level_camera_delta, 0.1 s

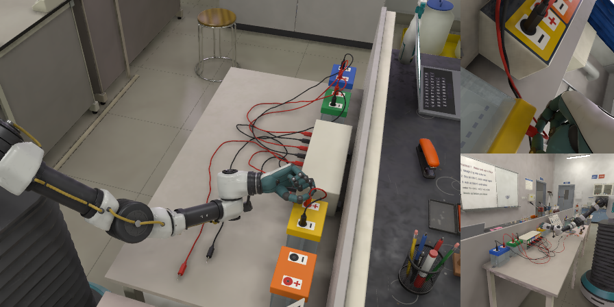R 216 865 785, 72 -8 -69, 68 -14 72, 0, tips 16 38 106, 19 53 107, 7 45 63, -10 43 56, -22 42 51. Base. Camera 1019, 0 67 74, 100 0 0

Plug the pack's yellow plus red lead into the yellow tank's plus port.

R500499500500500500500t502512493i503488492m500500500r500500500l500500500 B500500500
